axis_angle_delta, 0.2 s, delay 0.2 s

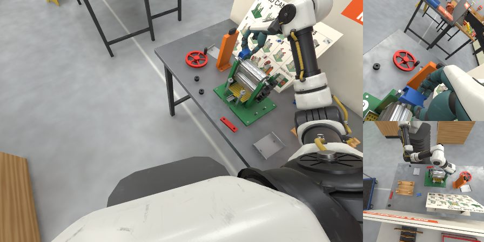R 529 -428 215, 3 4 -100, 95 30 4, 21, tips 15 29 124, 24 65 125, 7 65 125, -10 43 56, -22 42 51. Base. Camera 70 -22 637, 44 -12 -89, -25 -97 0

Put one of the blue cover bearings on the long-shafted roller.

position: 0.0 0.0 -0.2; rotation: 0.14 0.37 -0.92 1.2; gripper: 0.5; thumb: 0.2 1.9 -0.6; index: -0.2 -1.1 -0.3; middle: -0.1 -0.9 -0.3; ring: 0.0 0.0 0.0; little: 0.1 0.0 0.0
base: 0.0 0.0 0.0
